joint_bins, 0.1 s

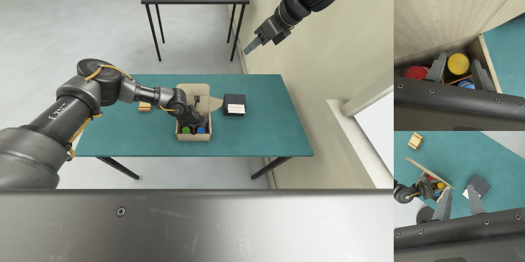R joints 126 35 -121 102 -45 14 117, 611 -185 423, 36 36 -86, 72 -69 1, 30. L joints 77 6 -118 89 -35 -38 -48, 560 -22 66, 49 -28 -83, -50 -86 0, 48. Torso joints 817. Base. Head 0 60. Camera 117 0 715, 50 0 -87, 0 -100 0

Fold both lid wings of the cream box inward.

117 135 127 129 141 125 110 70 134 130 132 136 120 128 135 70 128 128 128 128 128 128
